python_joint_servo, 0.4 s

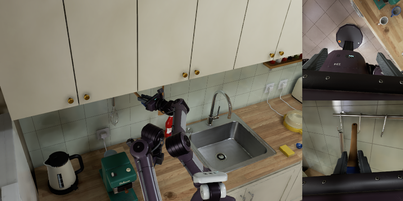R joints 147 -10 103 98 57 -25 10, 563 -563 509, 94 -31 -13, -30 -95 6, 23. L joints 164 7 -118 71 45 115 -77, 306 -37 556, 0 0 -100, 0 -100 0, 110. Torso joints 754. Camera 51 702 1489, 27 -76 -59, -94 -35 2
right.servo_j([2.559, -0.169, 1.794, 1.717, 0.990, -0.444, 0.167])
right.gripper.move(0.023)
left.servo_j([2.865, 0.129, -2.054, 1.233, 0.788, 2.009, -1.337])
left.gripper.move(0.110)
torso.move(0.754)

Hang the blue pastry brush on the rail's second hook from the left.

right.servo_j([2.546, -0.139, 1.786, 1.646, 0.994, -0.380, 0.202])
right.gripper.move(0.000)
left.servo_j([2.866, 0.132, -2.054, 1.236, 0.788, 2.009, -1.337])
